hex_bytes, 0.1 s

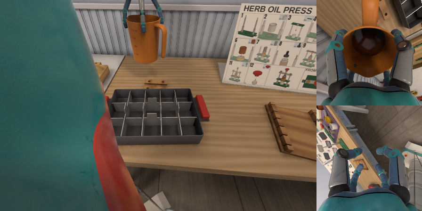R 460 86 -264, 42 82 38, -91 40 14, 47, tips 0 -30 124, 30 0 124, 0 30 123, -30 0 123. L -55 132 537, 0 100 -1, 11 -1 -99, 112, tips 0 66 124, 65 0 124, 0 -60 124, -60 0 126. Base. Head 58 46. Camera 353, 0 72 69, 100 0 0

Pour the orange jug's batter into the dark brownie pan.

8008008008008008009E980080080080080080080080080080080080085991F8137EC8148463AE8008008008067F3800800800800800800800800800800800800
